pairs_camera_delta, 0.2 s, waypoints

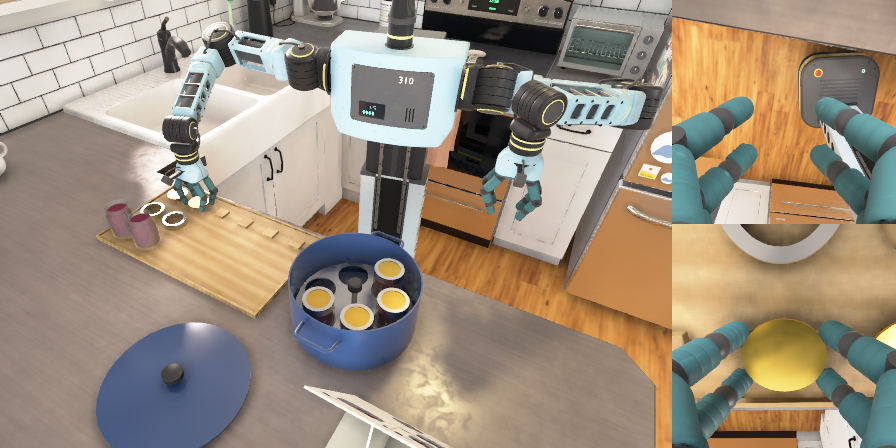R -390 -66 1222, 0 77 63, -86 -32 39, 44, tips 19 -30 131, 19 30 131, -19 30 131, -19 -30 131. L 350 -36 887, -1 77 63, -94 -23 27, 38, tips 18 27 131, 19 -27 131, -19 -27 131, -19 27 131. Base. Camera 754, 1 -77 -64

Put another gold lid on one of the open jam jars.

R: position x=-1 y=-7 z=-8 grip=-2 thumb thumb_x=+0 thumb_y=+1 thumb_z=+0 index index_x=+0 index_y=-1 index_z=+0 middle middle_x=+0 middle_y=-1 middle_z=+0 ring ring_x=+0 ring_y=+2 ring_z=+0 | L: position x=+0 y=+0 z=+0 grip=-1 thumb thumb_x=+0 thumb_y=+0 thumb_z=+0 index index_x=+0 index_y=-1 index_z=+0 middle middle_x=+0 middle_y=+0 middle_z=+0 ring ring_x=+0 ring_y=+0 ring_z=+0 | base forward=+0 left=+0 turn_left=+0.0
